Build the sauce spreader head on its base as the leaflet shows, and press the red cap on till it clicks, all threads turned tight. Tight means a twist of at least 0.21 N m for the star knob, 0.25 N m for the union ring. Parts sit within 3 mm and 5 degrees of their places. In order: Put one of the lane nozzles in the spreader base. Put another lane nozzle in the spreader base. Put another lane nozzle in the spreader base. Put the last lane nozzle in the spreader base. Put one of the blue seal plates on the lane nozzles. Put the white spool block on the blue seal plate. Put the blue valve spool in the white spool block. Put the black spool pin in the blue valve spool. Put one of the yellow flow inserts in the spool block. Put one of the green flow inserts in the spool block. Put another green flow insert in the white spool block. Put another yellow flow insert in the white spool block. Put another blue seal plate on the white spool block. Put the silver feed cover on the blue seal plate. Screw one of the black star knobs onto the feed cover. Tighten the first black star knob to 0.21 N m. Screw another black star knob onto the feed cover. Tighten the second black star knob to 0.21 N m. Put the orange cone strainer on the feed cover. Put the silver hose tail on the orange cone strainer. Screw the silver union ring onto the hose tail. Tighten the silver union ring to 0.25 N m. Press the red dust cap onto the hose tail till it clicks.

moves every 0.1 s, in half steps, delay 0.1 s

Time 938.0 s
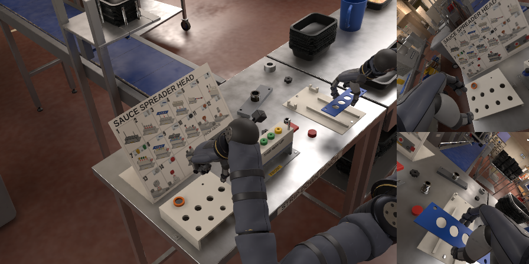C541 R606737555498600502431497572052t515511624i523578625m506578625r490542556l478542551e702699556 L491704442500600499579500439044t515483625i524424626m507424625r490460566l478461560e517697358

R424446445
R422454443
R419460442498500501500e394434500
R417464441e394436490
R416468439e394444483
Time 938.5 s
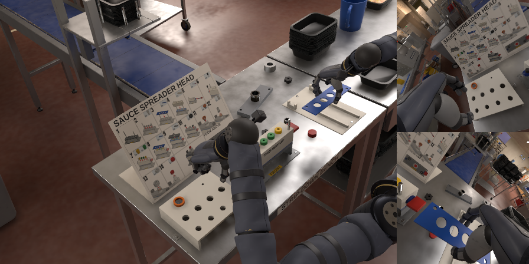C541 R585723540499600502431498573052t515511624i523578625m506578625r490542556l478542551e674681560 L491704442500600499579500439044t515483625i524424626m507424625r490460566l478461560e517697358

R416472439e393454475
R416476439e395462470
R414482440e398470465
R414486440e401474457
R413490438e404478452
